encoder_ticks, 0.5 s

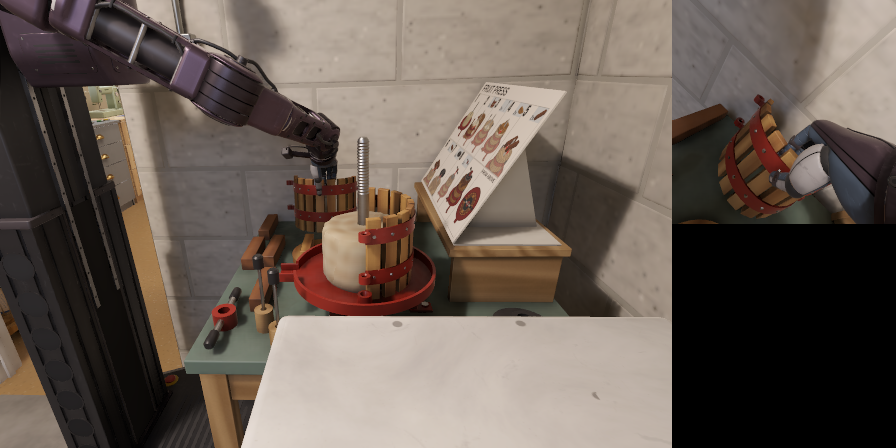R joints 59 1 -95 62 98 -35 -48, 435 193 140, -1 13 -99, -6 99 13, 9, tips 13 29 104, 17 51 106, 3 49 106, -11 51 102, -23 62 92. Torso joints 790. Base. Camera 523 -737 423, -5 92 -38, 100 4 -3
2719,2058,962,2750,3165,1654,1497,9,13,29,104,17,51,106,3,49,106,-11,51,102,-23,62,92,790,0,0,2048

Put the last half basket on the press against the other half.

2720,2060,953,2751,3178,1666,1487,0,12,45,98,17,37,101,4,44,104,-10,50,101,-23,62,92,817,0,0,2048
